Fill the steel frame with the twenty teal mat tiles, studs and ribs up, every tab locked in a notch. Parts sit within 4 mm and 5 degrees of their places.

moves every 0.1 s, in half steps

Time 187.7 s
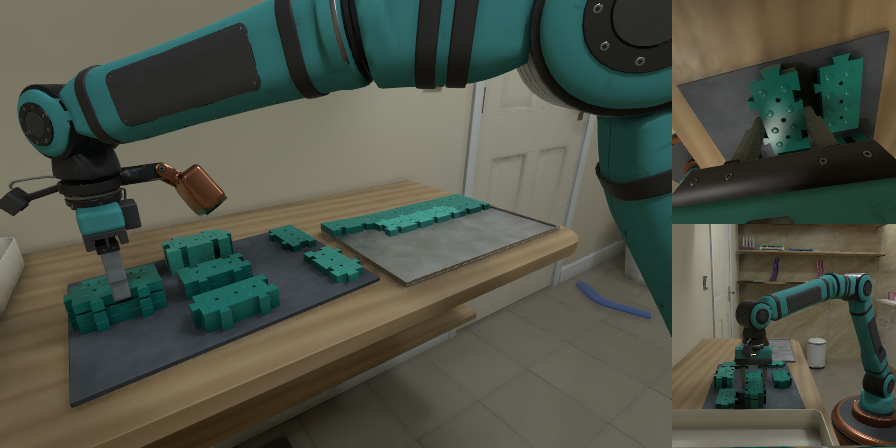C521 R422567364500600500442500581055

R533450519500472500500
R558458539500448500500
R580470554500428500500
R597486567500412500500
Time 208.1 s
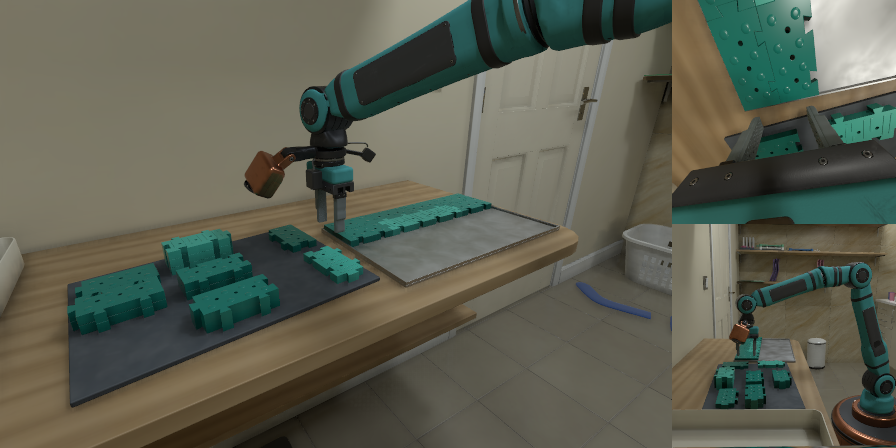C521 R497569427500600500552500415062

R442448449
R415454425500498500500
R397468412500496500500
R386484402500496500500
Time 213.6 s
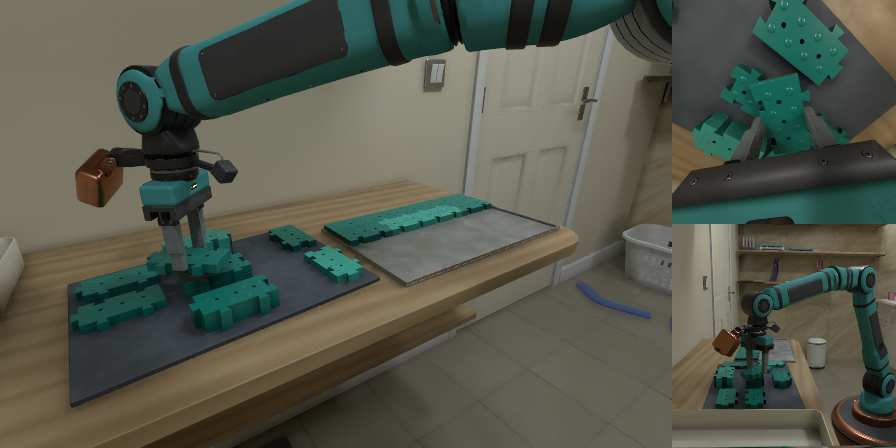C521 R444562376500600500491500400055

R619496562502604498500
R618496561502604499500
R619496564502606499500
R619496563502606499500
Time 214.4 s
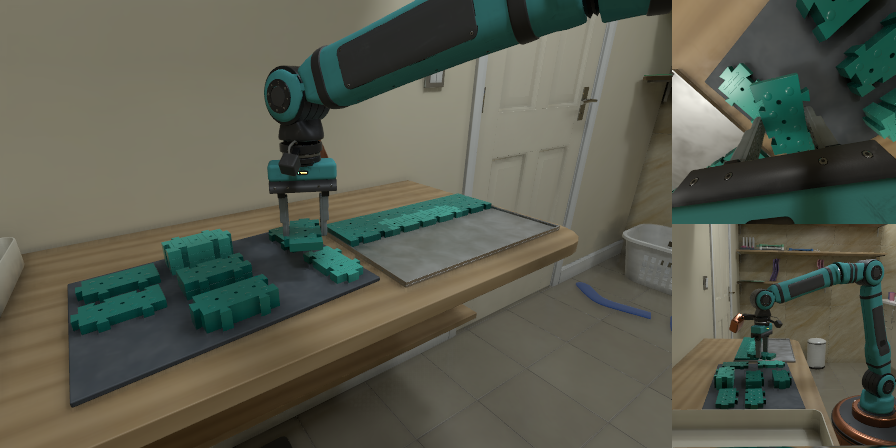C521 R489562400499600500400499496055

R618496564500604498500
R617500563502604498500
R612506560501600498500
R606516554501592497500
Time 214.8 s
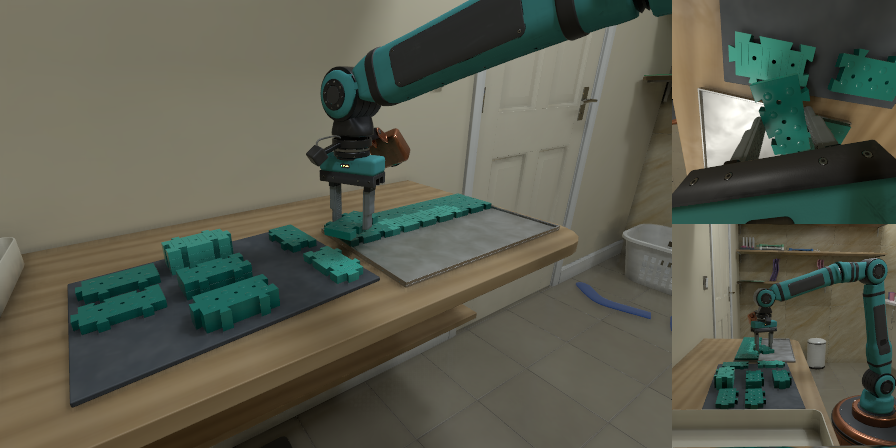C521 R508562410499600500415499553055

R583522543500574497500
R559528532500552497500
R532526518501528498500
R514522507500512500500
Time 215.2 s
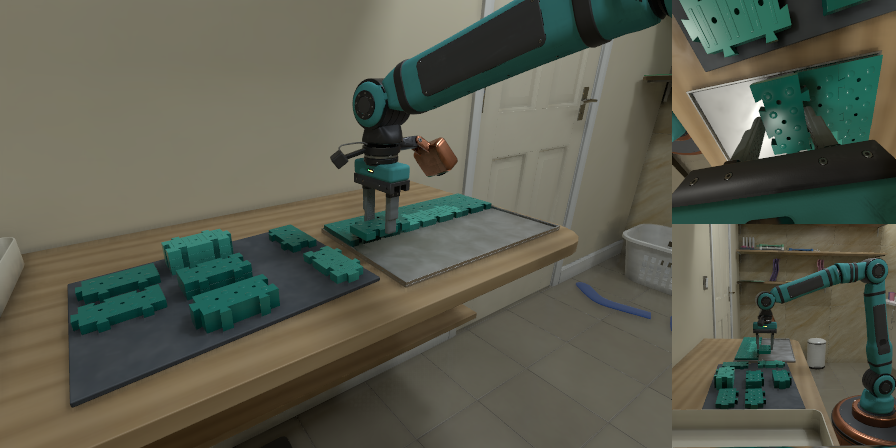C521 R523568418500600500447500585055

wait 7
R501498498
hold
hold
R500500500
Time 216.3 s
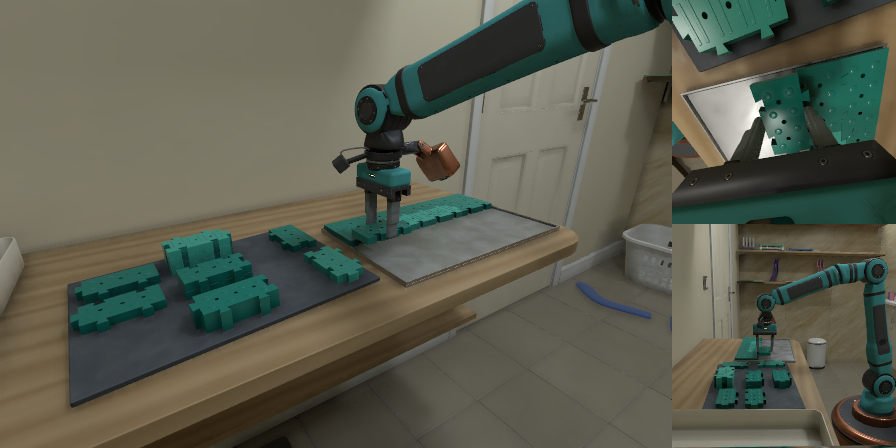C521 R523569418500600500448500585055

R498506499
R499510497
R499510497
R501510498
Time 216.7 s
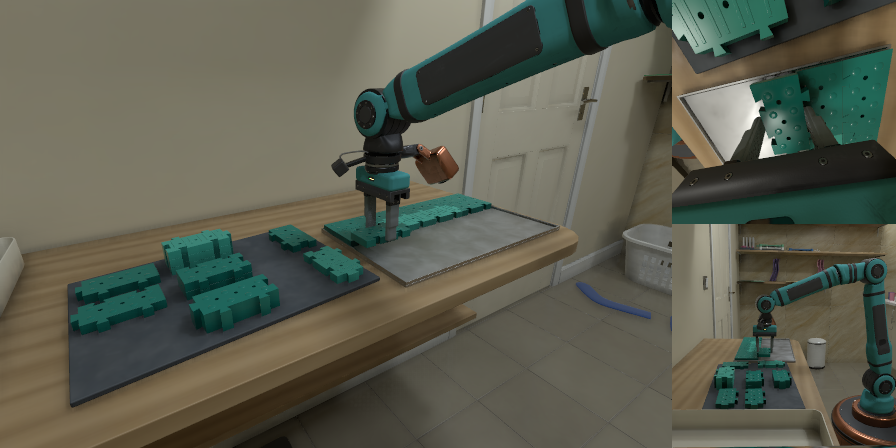C521 R523571418500600500448500585055

R501510498
R501510498
R501506498
R501502498
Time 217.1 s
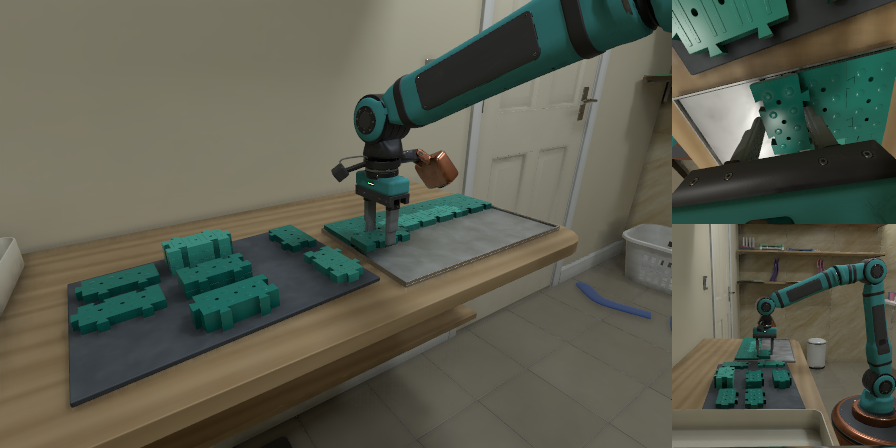C521 R523573418500600500448500585055

hold
hold
R501498498500500500510
hold
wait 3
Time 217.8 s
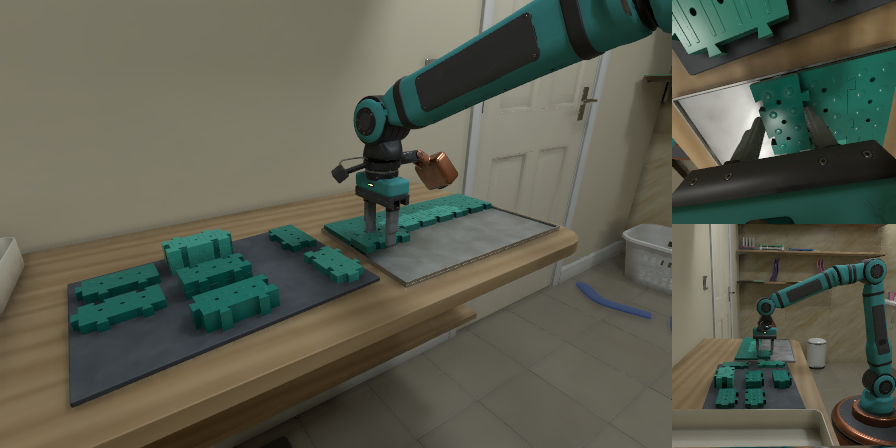C521 R523574418500600500448500586055

hold
hold
hold
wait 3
R496484500
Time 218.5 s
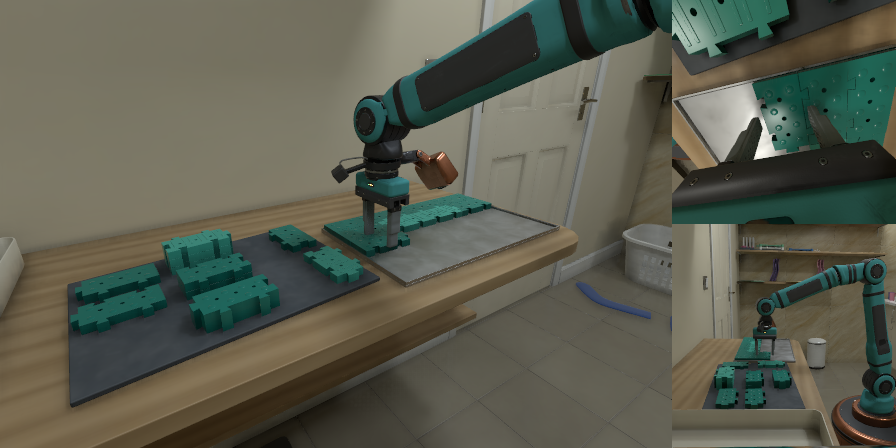C521 R522574418500600500448500585065

R485468498
R460448492
R434438486500498500500
R403434483
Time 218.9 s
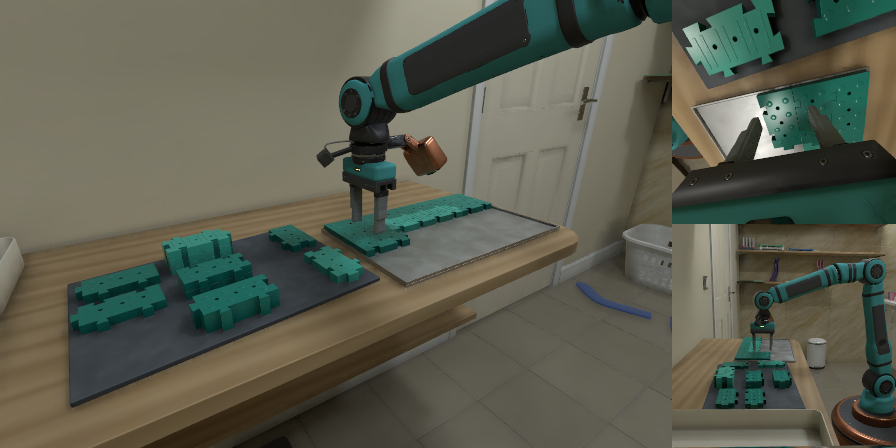C521 R514564416500600500448500585065

R381440479500496500500
R368460478
R365478475500496500500
R364492476
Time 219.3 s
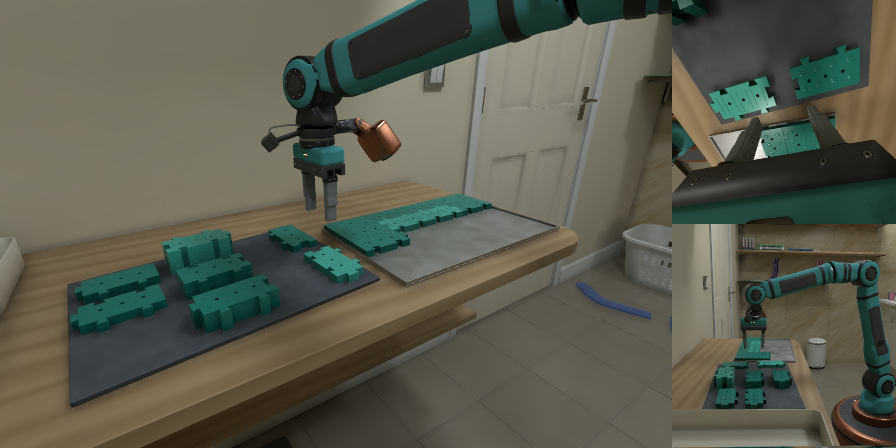C521 R490558413501600500446500584065

R366496477499496502500
R365498478
R367500478499496502500
R367500477499496502500
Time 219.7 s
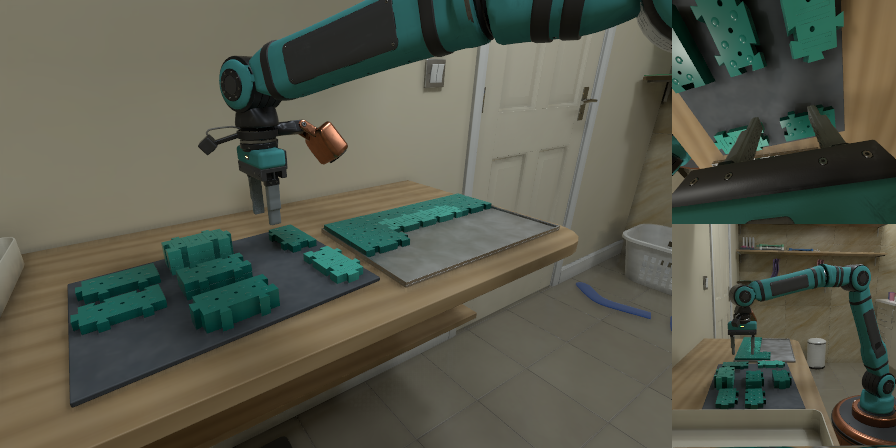C521 R465558409501600500444501583065

R367498477501496503500
R373498477501496503500
R383500480
R406504484499498502500
